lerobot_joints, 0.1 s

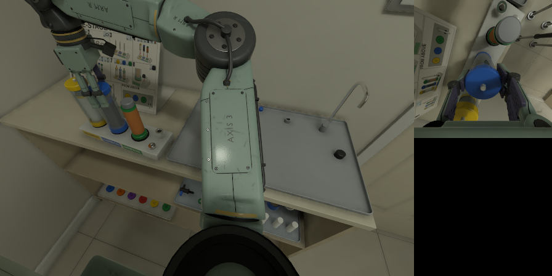R joints -11 118 -86 78 -63 99 159, 548 446 1021, 0 0 -100, -92 -39 0, 55. Torso joints 601. Base. Head 18 49. Camera 230 24 1328, 62 20 -75, 31 -95 0
{"j1.pos": -10.7, "j2.pos": 118.2, "j3.pos": -85.6, "j4.pos": 78.2, "j5.pos": -63.0, "j6.pos": 99.5, "j7.pos": 159.3, "grip.pos": 46, "t1.pos": 601.4, "forward.pos": 0.0, "left.pos": 0.0, "turn_left.pos": 0.0, "pan.pos": 17.9, "tilt.pos": 49.0}

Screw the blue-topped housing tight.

{"j1.pos": -10.6, "j2.pos": 118.2, "j3.pos": -85.6, "j4.pos": 78.4, "j5.pos": -63.0, "j6.pos": 99.5, "j7.pos": 159.0, "grip.pos": 55, "t1.pos": 601.4, "forward.pos": -0.2, "left.pos": -0.1, "turn_left.pos": 0.0, "pan.pos": 17.9, "tilt.pos": 48.9}
